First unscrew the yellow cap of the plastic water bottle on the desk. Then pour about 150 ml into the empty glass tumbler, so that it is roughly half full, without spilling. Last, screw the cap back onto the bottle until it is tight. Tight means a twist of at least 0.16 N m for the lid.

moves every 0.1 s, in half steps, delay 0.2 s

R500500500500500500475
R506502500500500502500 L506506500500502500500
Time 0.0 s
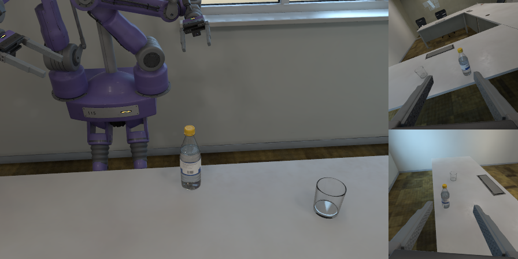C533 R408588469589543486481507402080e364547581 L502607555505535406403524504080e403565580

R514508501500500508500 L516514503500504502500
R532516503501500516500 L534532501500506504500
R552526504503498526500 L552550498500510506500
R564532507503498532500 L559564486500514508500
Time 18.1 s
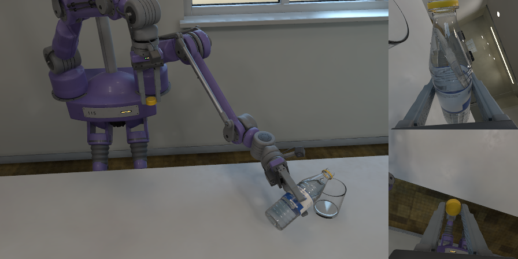C533 R469618475500600500404500471031e401570551 L568665415527511404470407481058e499601539

hold
hold
hold
hold
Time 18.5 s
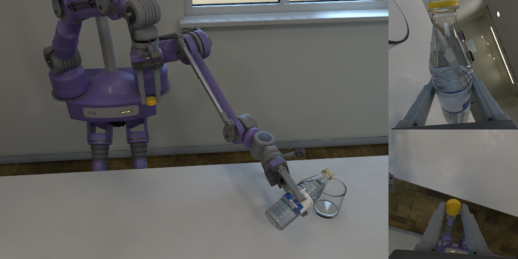C533 R469618475500600500404500471031e401570551 L568665415527511404470407481058e499601539

hold
L498498498496500508500
L496500498491500514500
L494506498489500518500
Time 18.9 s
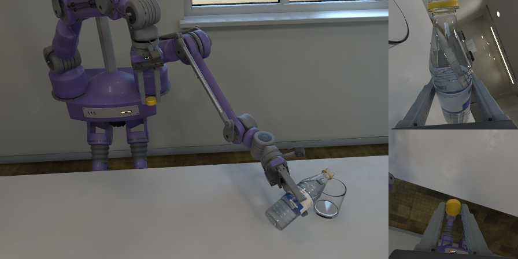C533 R469618475500600500404500471031e401570551 L568665415527510404471406482058e499601539

L494510498489500518500
L496502498489500516500
L498492500489500516500
L500490500493500512500
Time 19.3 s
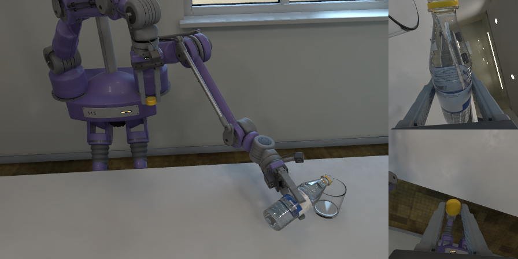C533 R469618474500600500404500471031e401570551 L567666415526506404483402490058e499604538

hold
L500496500
L500496502498500502500
hold
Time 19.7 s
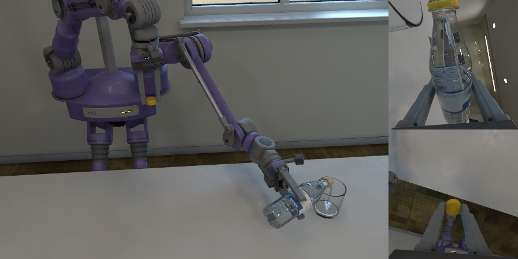C533 R469618475500600500404500471031e401570551 L567665414525504403488401492058e499604538

L500496500
L498496500498500502500
L498496500
L500496500
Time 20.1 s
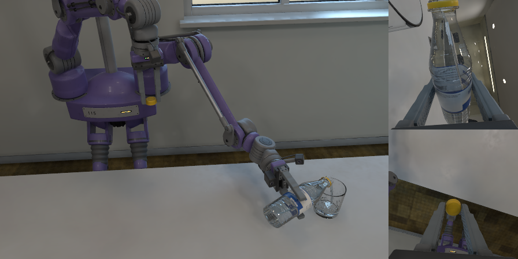C533 R469618475500600500404500471031e401570551 L567665415525504403490401494058e499604538

L500496500500500502500
hold
L500496502498500502500
L500496500
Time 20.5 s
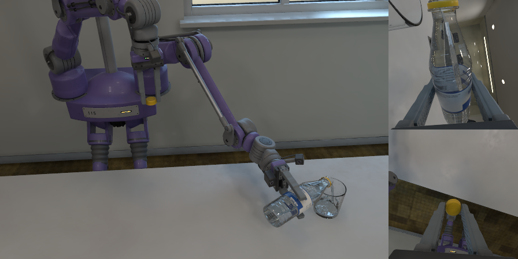C533 R469618475500600500404500471031e401570551 L567664415525504403491401494058e499604538

L500496500498500502500
hold
L498496500500500502500
L500496500500500502500
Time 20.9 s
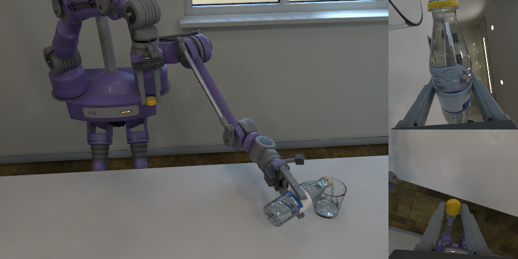C533 R469618475500600500404500471031e401570551 L567664415525503403492400495058e499604538

L500496500498500502500
L500496502498500502500
hold
L500496500500500502500
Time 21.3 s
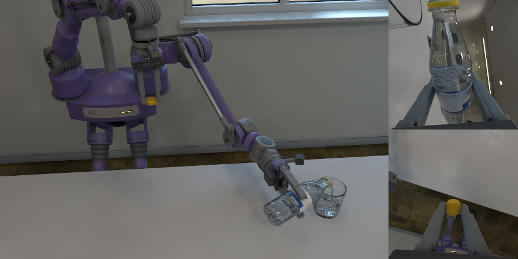C533 R469618475500600500404500471031e401570551 L567663415525502403493400496058e499604538

L500496500
L500496500498500502500
L500496500498500502500
hold
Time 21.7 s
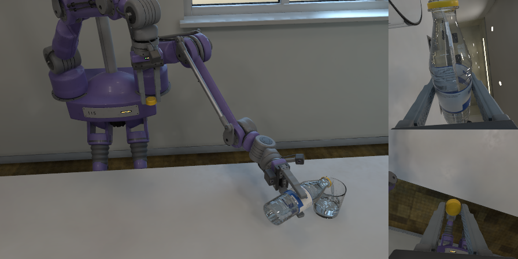C533 R469618475500600500404500471031e401570551 L567663415525502403494400496058e499604538

L498496502498500502500
L498496502
L500496500500500502500
L500496500500500502500
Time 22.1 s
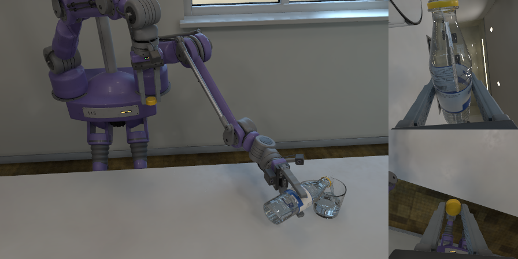C533 R469618475500600500404500471031e401570551 L567663415525501403496400498058e499604538

L500496500498500502500
L500496500498500502500
hold
L500496500500500502500
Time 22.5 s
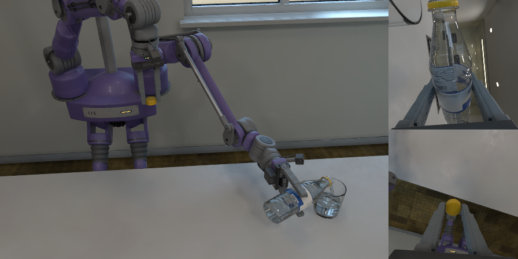C533 R469618475500600500404500471031e401570551 L567662415525501403497400498058e499604538

hold
L500496500498500502500
hold
L500498502498500502500
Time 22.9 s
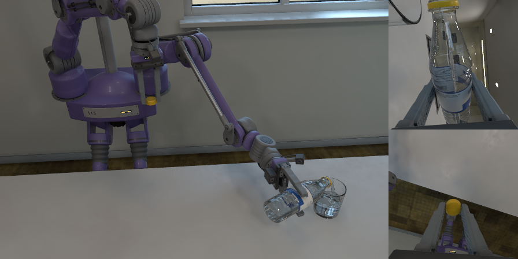C533 R469618475500600500404500471031e401570551 L567662414525501403498400499058e499603538

L500496502
hold
hold
L500502500502500498500
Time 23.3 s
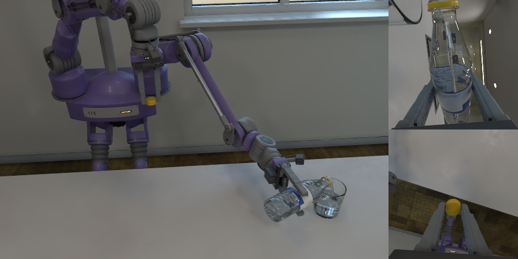C533 R469618475500600500404500471031e401570551 L567661415525500403499400500058e499603538

L498508500504500492500
L498516500509500484500
L500520500513500479500
L502512500517500475500
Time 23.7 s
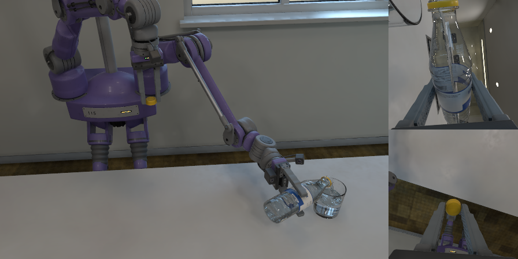C533 R469618475500600500404500471031e401570551 L567663415525502403493400496058e499604538

L502502502517500475500
L502498502511500482500
hold
hold
